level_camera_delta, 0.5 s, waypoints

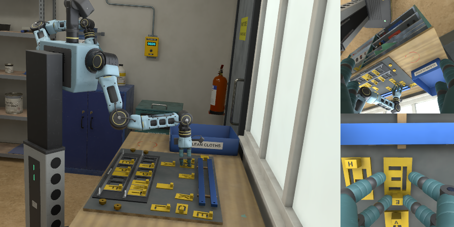R 119 617 1593, 10 99 0, -7 0 -100, 30, tips 19 -23 131, 19 23 131, -19 14 129, -19 -14 130. L -431 208 2057, 26 94 -23, 65 1 76, 112, tips 19 66 131, 19 -66 131, -19 -66 131, -19 66 131. Base. Camera 652, 2 23 97, 100 -7 0

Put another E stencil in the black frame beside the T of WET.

R493471499500484500501t500500500i500500500m500487495r500513495 L500500500500500500500 B500500500
